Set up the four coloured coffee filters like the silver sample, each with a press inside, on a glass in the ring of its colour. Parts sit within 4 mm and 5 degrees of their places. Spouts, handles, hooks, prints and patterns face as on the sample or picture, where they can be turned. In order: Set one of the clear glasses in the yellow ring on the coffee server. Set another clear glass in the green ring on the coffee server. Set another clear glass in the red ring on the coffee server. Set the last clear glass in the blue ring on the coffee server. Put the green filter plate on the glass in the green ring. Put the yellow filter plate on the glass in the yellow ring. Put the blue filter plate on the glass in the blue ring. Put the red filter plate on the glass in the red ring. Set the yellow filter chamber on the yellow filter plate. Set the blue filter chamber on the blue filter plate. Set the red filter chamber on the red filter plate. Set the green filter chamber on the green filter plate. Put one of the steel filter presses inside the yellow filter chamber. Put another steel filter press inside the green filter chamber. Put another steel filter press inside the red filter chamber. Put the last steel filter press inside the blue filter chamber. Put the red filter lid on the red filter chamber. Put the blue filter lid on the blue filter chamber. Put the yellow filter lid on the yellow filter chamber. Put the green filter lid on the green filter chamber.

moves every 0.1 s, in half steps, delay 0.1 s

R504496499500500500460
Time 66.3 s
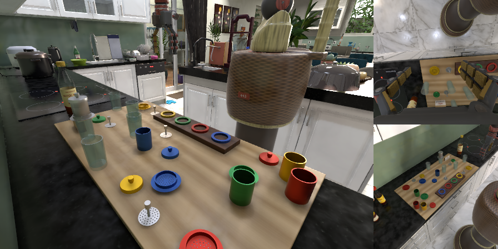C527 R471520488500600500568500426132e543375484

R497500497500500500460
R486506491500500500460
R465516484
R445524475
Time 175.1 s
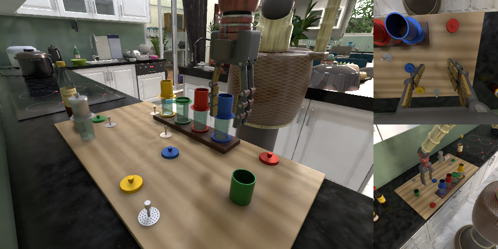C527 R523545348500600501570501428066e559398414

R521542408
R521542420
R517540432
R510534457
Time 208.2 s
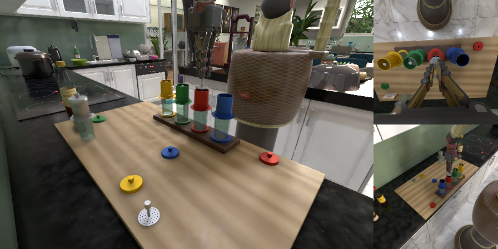C527 R511527400500600501570500428008e561378446

hold
hold
hold
R499502504
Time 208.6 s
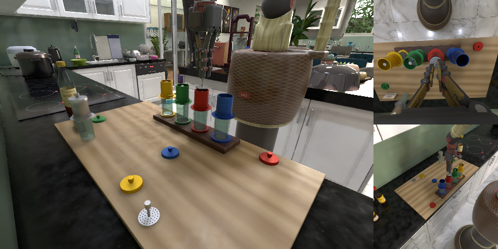C527 R512527400500600501570500428008e561378446

R499506504
R501508504
R501506504
R501504503
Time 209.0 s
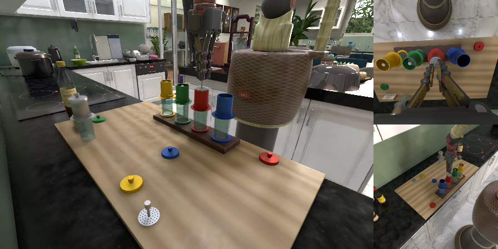C527 R511529400500600501570500428008e560378446

R501502503
hold
hold
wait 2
R499506504
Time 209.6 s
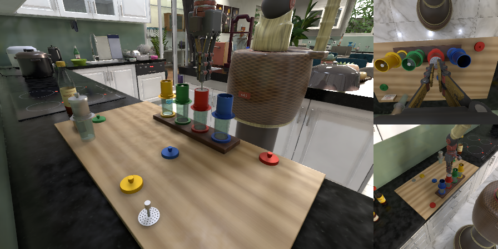C527 R511530400500600501570500428008e560379445

R499516504
R501522503
R501520503
R501518504
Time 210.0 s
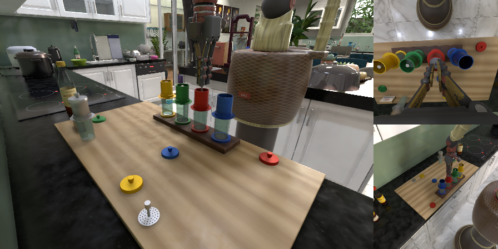C527 R511534400500600501570500428008e558381444

R501514504
R501508503
R499502502
hold
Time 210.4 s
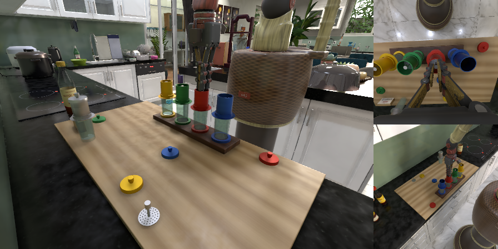C527 R512537400500600501570500428008e556383442

hold
hold
R501496504499500502510
hold
R501496503
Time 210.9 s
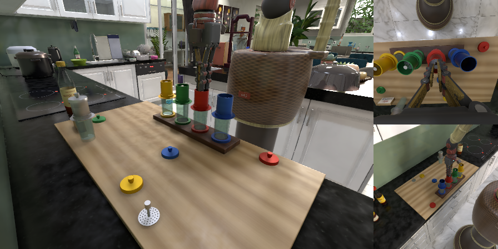C527 R511537400499600500570501428008e556383442

hold
hold
hold
hold
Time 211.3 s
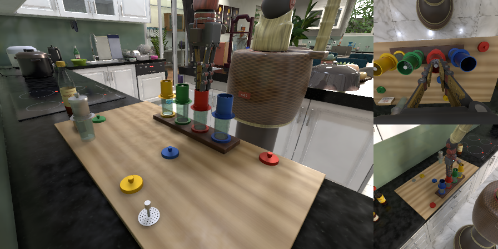C527 R511537400499600500570501428019e557383442

hold
hold
hold
R501496504
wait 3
R498486499498500499509
R494476492
R487476470
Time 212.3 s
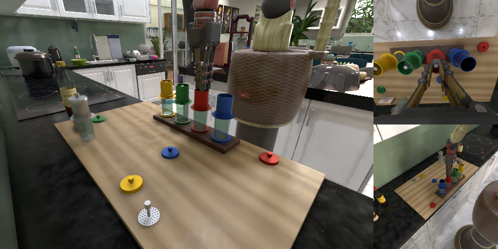C527 R511536400499600500570500428019e557382443

R481484445
R472500421
R467512409
R468522407
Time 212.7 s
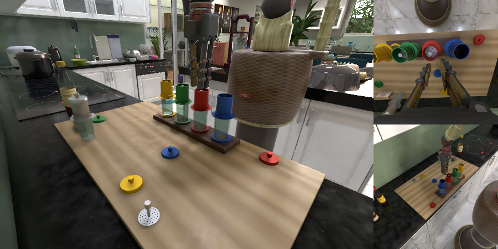C527 R507533388499600500570500428028e555384437

R467524409
R469528411
R466530413
R467532411498500499500
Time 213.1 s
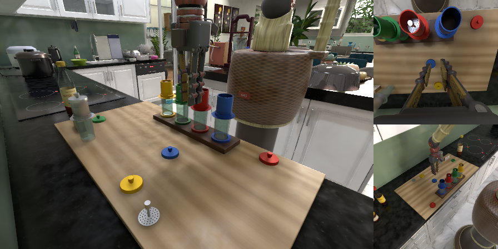C527 R499540367500600501570501428028e548396424

R467534411
R467536411
R467536411
R468534413
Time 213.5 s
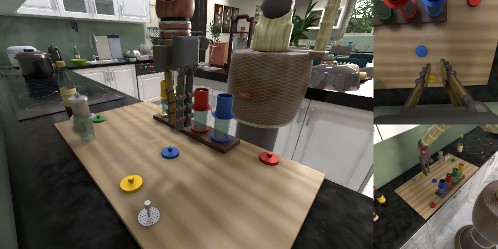C527 R492548347501600501570500428028e542411410

R468534413
R468536413
R467538415
R471536425
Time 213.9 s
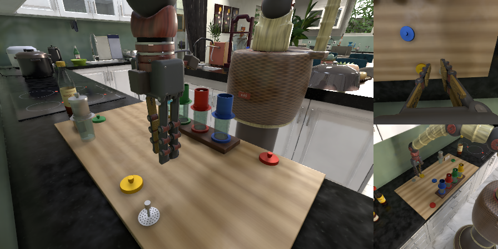C527 R484557325501600501570500428028e537437396

R477534437
R486530461
R494522481
R497512495
